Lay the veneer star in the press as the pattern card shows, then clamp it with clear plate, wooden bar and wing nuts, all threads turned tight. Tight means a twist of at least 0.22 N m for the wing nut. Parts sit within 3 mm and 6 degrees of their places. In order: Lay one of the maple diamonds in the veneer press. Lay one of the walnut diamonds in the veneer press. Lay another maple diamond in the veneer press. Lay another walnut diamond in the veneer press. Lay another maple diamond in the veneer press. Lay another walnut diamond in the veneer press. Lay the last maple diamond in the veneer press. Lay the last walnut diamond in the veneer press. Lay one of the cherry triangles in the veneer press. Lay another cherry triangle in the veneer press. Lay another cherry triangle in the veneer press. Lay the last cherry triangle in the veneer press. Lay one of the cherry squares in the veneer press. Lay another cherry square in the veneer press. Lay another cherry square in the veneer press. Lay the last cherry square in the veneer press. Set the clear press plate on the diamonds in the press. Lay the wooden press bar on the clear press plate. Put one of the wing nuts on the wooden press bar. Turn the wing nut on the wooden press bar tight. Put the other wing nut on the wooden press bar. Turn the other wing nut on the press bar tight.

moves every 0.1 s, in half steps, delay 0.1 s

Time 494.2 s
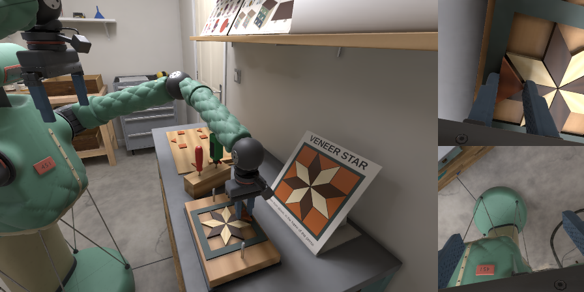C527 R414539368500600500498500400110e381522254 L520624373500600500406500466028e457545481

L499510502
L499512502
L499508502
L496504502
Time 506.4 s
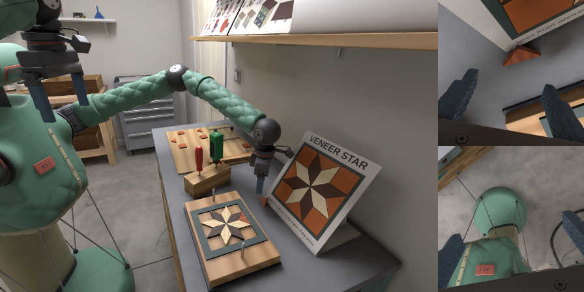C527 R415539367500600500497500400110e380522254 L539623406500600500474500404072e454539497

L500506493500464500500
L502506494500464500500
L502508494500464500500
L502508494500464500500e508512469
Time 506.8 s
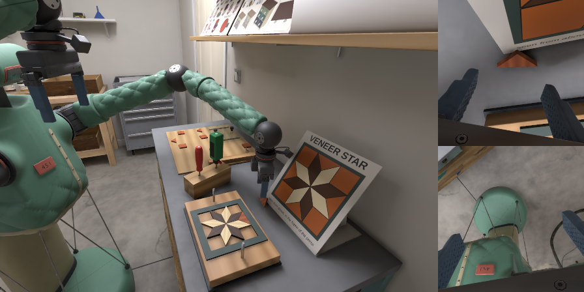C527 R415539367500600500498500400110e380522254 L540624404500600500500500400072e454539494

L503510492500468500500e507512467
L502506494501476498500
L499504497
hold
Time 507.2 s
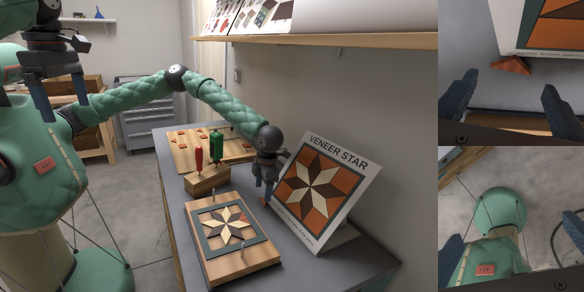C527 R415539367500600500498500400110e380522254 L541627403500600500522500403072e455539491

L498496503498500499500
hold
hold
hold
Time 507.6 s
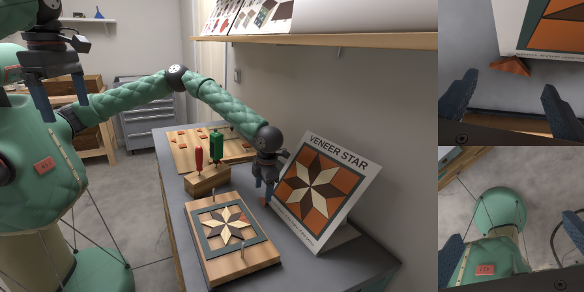C527 R415539368500600500498500400110e380522254 L541627403500600500524500403072e455538491

hold
L497498501e502500471
Le494478454
L497494501500500500500e487464442
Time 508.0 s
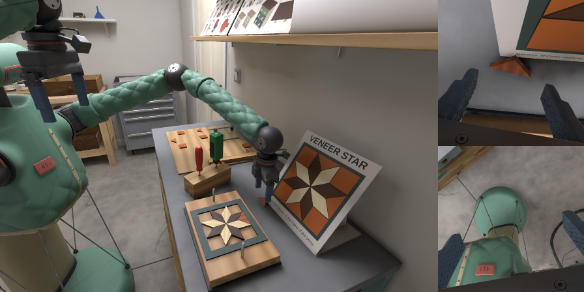C527 R415539368500600500497500400110e380522254 L541628402500600500524500403072e454537490

Le487466439
Le488472438
Le486476436
Le487480435
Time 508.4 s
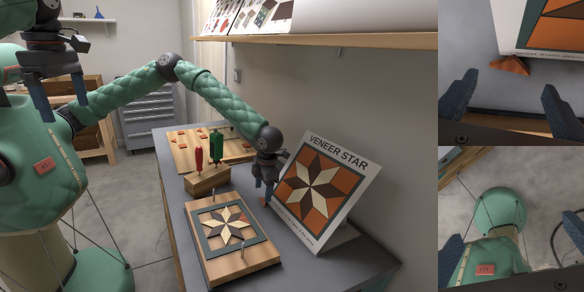C527 R414539367500600500497500400110e380522254 L541627402500600500524500403072e450526480

Le489484436
hold
hold
hold
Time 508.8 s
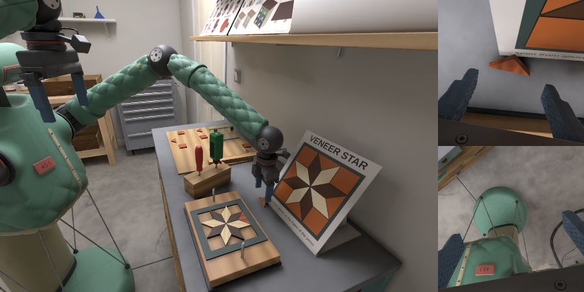C527 R414539367500600500498500400110e381522254 L541627402500600500524500403072e446519470

hold
hold
L497506501500500500496
L496520502
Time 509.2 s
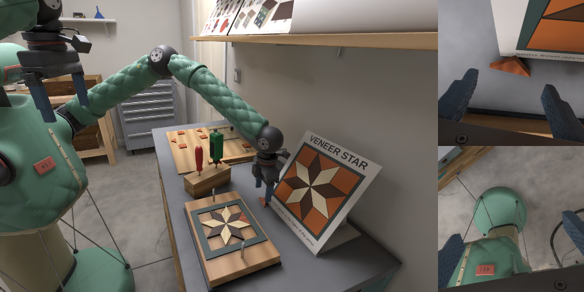C527 R415539368500600500498500400110e381522254 L541627402500600500524500403072e446519470

L496536502e526552507
L498544503500502500500e531562518
L498538503e529558514
L499522502e522546507
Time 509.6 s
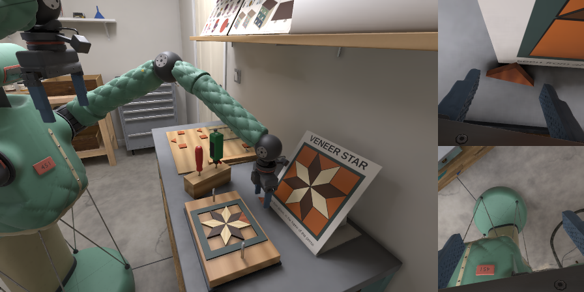C527 R415539367500600500497500400110e381522254 L541635403500600500523500403068e449525473

L496510500
L497500501
hold
hold
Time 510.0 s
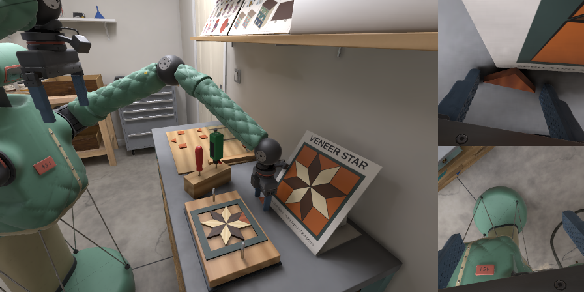C527 R414539367500600500498500400110e380522254 L541638402500600500523500403068e451528475

hold
hold
hold
L498496503
hold
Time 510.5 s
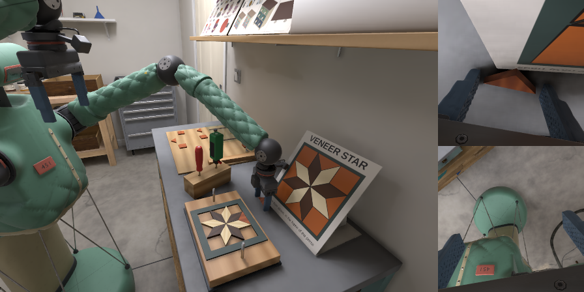C527 R415539367500600500498500400110e381522254 L541638402500600500523500403068e451528475

hold
hold
L496496502500500500485
hold
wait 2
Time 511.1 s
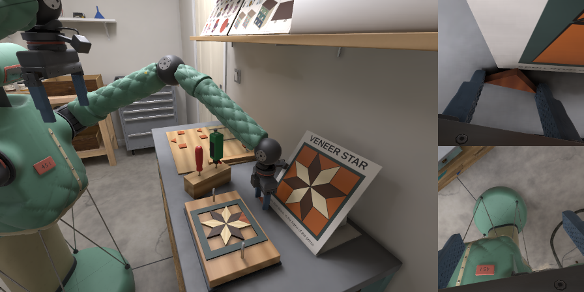C527 R415539367500600500498500400110e381522254 L541638403500600500523500403057e451528475

L494498501
L488498500e509522501
L478496498e509522513
L471496498e510524521
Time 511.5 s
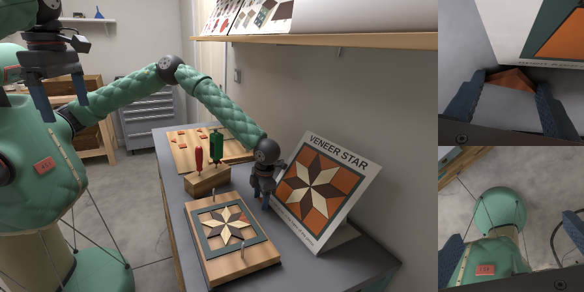C527 R415539367500600500498500400110e381522254 L539638402500600500523500403057e451528476

L468494494e510524521
L474494495e512526515
L482496498
hold
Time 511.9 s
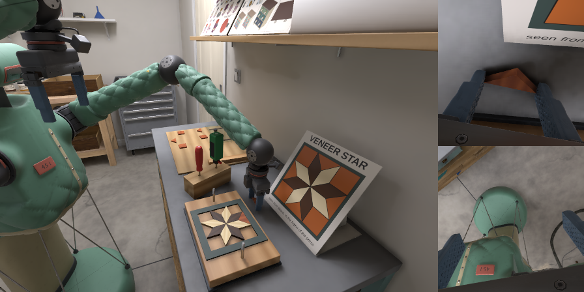C527 R414539368500600500498500400110e381522254 L534638401500600500523500403057e451529482

hold
hold
hold
L493496500e510524499
L488496500e511526505
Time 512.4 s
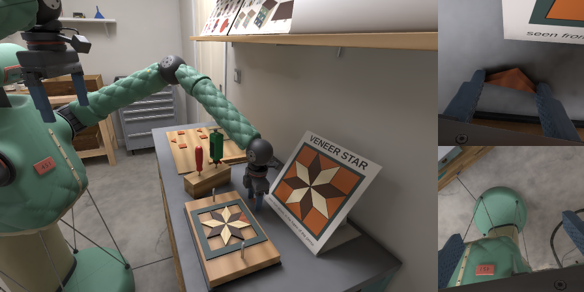C527 R415539367500600500498500400110e381522254 L534638401500600500523500403057e451529483

L486498500e513528506
L488496500e511526505
Le510524499
hold
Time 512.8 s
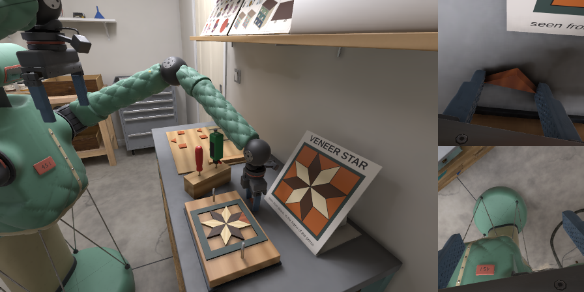C527 R415539368500600500498500400110e381522254 L532638401500600500523500403057e452531486

L497498501
hold
hold
hold
L498496503498500499510
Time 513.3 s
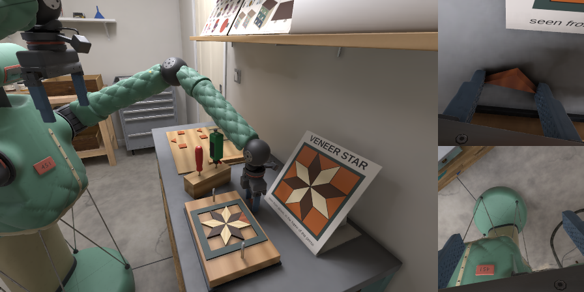C527 R415539367500600500498500400110e381522254 L531638400500600500523500403057e452531486

L498496503498500499507
hold
hold
L497490501
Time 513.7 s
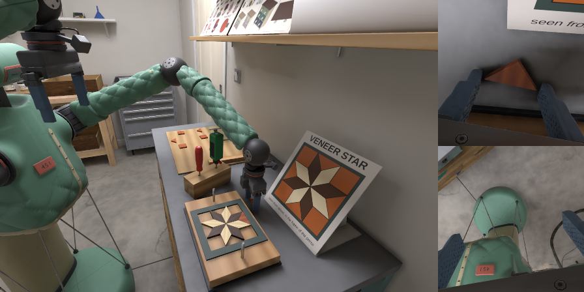C527 R415539368500600500498500400110e381522254 L531638401500600500523500403064e452531487

L497480501e509520497
L503466502e511528509
L510452506e516540520
L516452508e516542515
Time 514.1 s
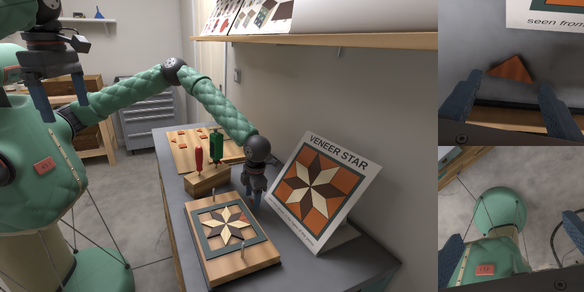C527 R414539367500600500498500400110e381522254 L532632400500600500523500403064e452533491

L518462509
L512478503500524500500
L504488500500564500500e515536495
L499498502500596500500e516542501
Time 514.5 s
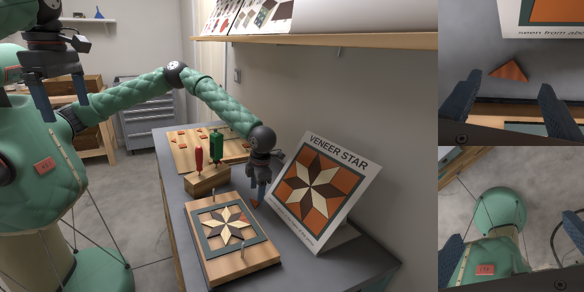C527 R415539367500600500498500400110e380522254 L535627401500600500510500401064e453535493

L498498503501606498500
L498496503501606498500e515544503
L498498503500606500500e514542500
L497496501500606500500
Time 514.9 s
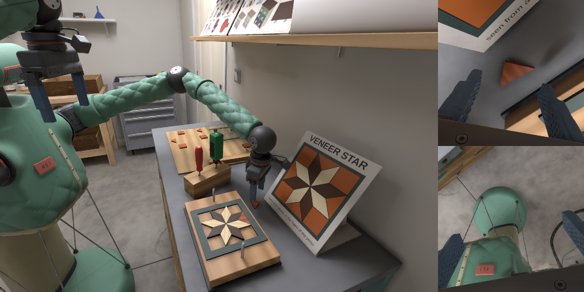C527 R415539368500600500498500400110e380522254 L536627401500600500431500427064e455542497

L497498501500608500500e513542499
L497498501500584500500
L498496503500542500500
hold
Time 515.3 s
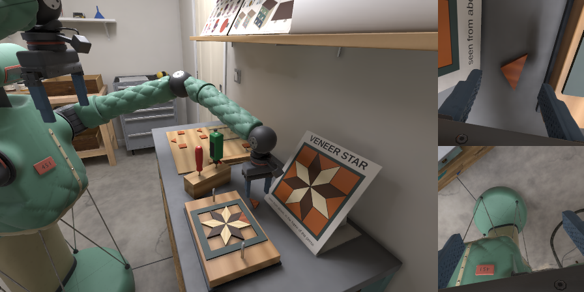C527 R415539367500600500498500400110e380522254 L535627401500600500403500476064e456546498

hold
hold
hold
Le505508482
L497498501e499486471
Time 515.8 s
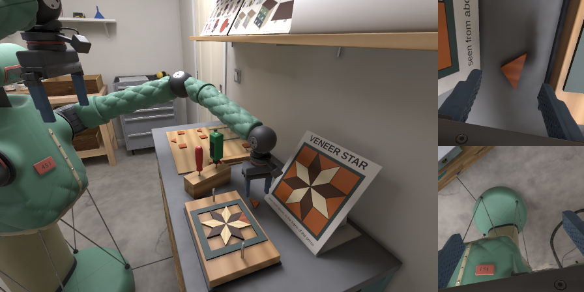C527 R415539367500600500498500400110e380522254 L535627401500600500403500477064e456546499

Le493466462
Le492460457
Le491464454
Le491466451
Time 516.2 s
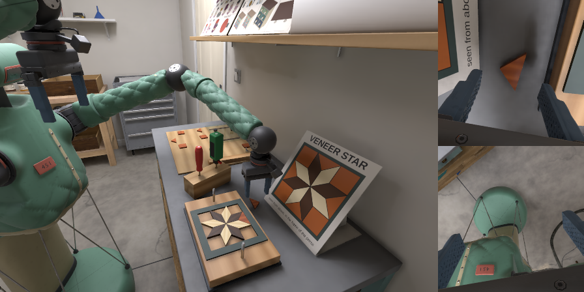C527 R414539367500600500498500400110e380522254 L535627401500600500403500477064e454538494

Le491472454
hold
L498496503
hold
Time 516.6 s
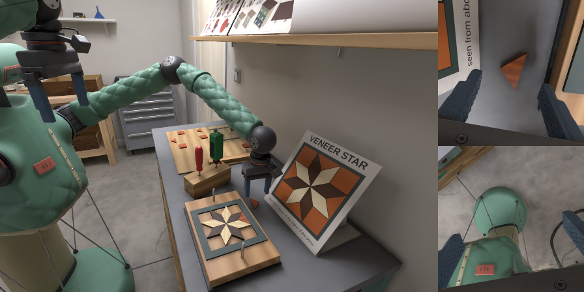C527 R414539367500600500498500400110e381522254 L535627401500600500403500477064e451530488

hold
hold
L497496501500500500477
hold
L497496501e512526493
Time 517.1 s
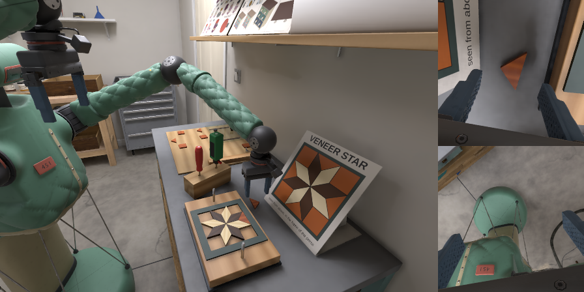C527 R415539367500600500498500400110e380522254 L535627401500600500403500477064e451530488

Le512528496
L499500502
L498508503
L496520502500502500500e517540496
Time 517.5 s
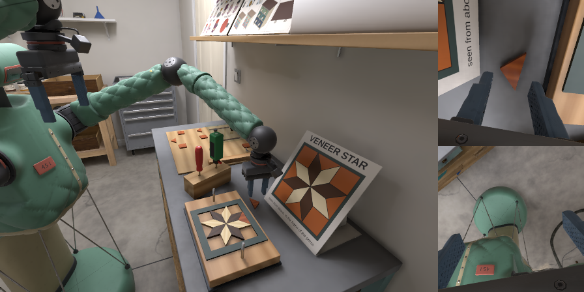C527 R415539368500600500498500400110e380522254 L535627401500600500403500477041e452531489

L498534503e520550499
L500540504500502500500e522560502
L500532504e519556503
L498522503e516548501
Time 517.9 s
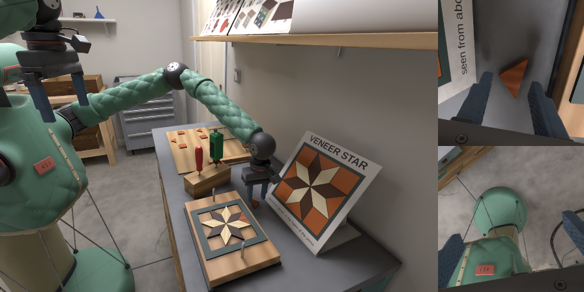C527 R415539367500600500498500400110e381522254 L535633401500600500402500478041e454537491

L497508501
hold
L497496501
hold
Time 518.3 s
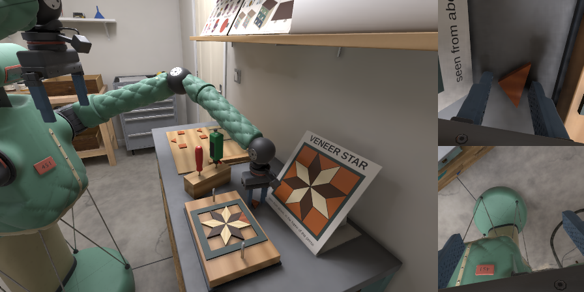C527 R415539368500600500498500400110e380522254 L535637401500600500402500478041e455541493

L499498502498500499460
hold
L498498503
hold
